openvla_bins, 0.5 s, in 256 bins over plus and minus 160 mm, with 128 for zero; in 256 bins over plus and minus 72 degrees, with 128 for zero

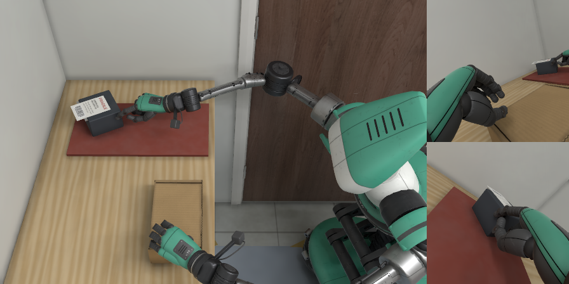R -258 -70 1620, -50 51 71, -85 -44 -28, 0, tips 32 78 95, 37 108 121, 5 40 64, -10 38 59, -22 37 54. L -116 229 1238, -37 -4 93, 71 63 31, 13, tips 15 -33 125, 21 -61 125, 4 -60 126, -13 -61 122, -28 -63 109. Base. Camera 2024, 0 -67 -75

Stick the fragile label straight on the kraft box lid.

133 117 138 127 129 129 0 128 128 128 124 128 127 128 128 128 128 128 128 128 128 128 128 128 128 128 128 128 34 128 128 128 128 128 128 128 128 128 128 128 128 128 128 128 128 128 128
